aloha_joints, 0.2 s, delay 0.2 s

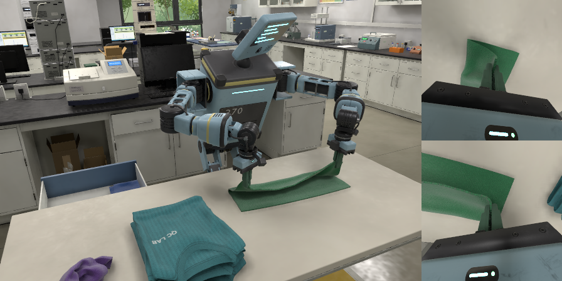R joints 112 37 -91 88 89 -87 -150, 551 -211 884, -6 1 -100, 35 -94 -3, 3. L joints 112 35 -93 82 92 -85 -43, 566 207 882, -7 -5 -100, 100 0 -7, 3. Torso joints 410. Base. Camera 1545 -747 1516, -86 34 -37, 38 93 -3
[1.960, 0.619, -1.617, 1.435, 1.612, -1.488, -0.754, 0.03, 1.947, 0.652, -1.595, 1.528, 1.559, -1.522, -2.626, 0.03, 0.410, 0.000, 0.000, 0.000]

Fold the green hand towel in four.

[1.904, 0.526, -1.617, 1.227, 1.614, -1.480, -0.868, 0.02, 1.893, 0.571, -1.599, 1.344, 1.554, -1.500, -2.728, 0.02, 0.410, 0.000, 0.000, 0.000]
